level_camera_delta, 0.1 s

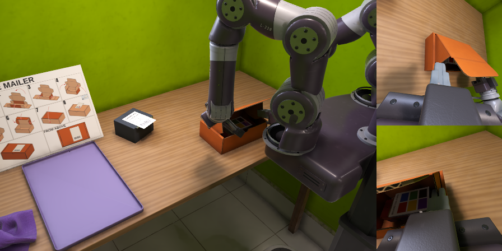R 310 684 1109, -51 37 78, 85 5 53, 2. L 105 592 923, 4 65 76, 81 -46 35, 0. Base. Camera 790, 1 56 83, 100 -2 0

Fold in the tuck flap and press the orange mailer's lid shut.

R500500500500500501498 L520473510473499487500 B500500500
